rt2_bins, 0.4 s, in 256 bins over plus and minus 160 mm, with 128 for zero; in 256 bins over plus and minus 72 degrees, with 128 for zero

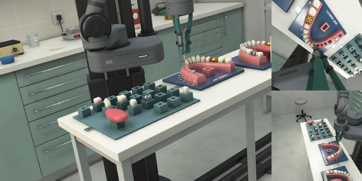R 181 260 75, 0 -1 -100, 90 43 0, 19. Base. Camera 1458 -62 390, -94 9 -32, 14 98 -14

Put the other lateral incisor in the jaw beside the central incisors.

0 128 128 123 128 128 128 223 128 128 128
